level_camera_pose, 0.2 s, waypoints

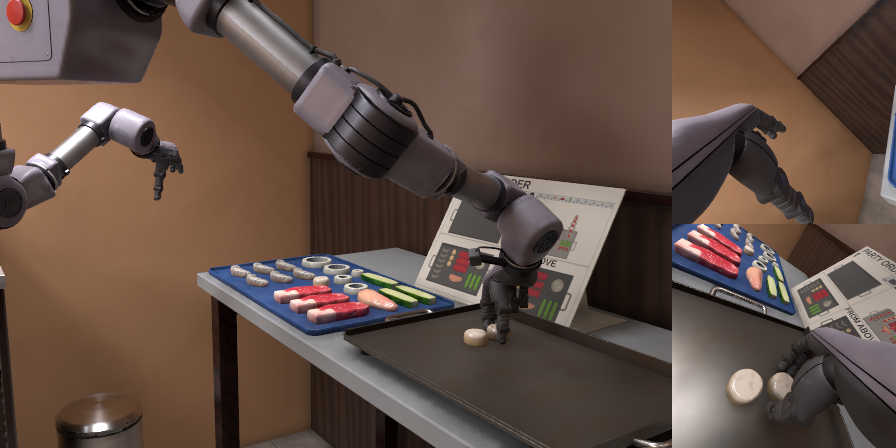R 275 369 1072, 0 100 0, -2 0 100, 44, tips 15 17 125, 23 76 125, 5 77 126, -11 40 66, -27 37 59. L -402 173 1563, -7 88 47, -18 45 -87, 96, tips 15 12 123, 26 -105 124, 5 -106 125, -16 -106 122, -40 -102 103. Base. Camera 1261, 0 17 98, 100 0 0
R569592518500600500498500600044t500500500i500500500m500500500r500500500l500500500 L400543641493588547482545413096t500500500i500500500m500500500r500500500l500500500 B500500500

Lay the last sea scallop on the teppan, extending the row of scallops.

R564581525500600500499500600045t500499500i500501500 L399543641493588547481545413096 B500499500
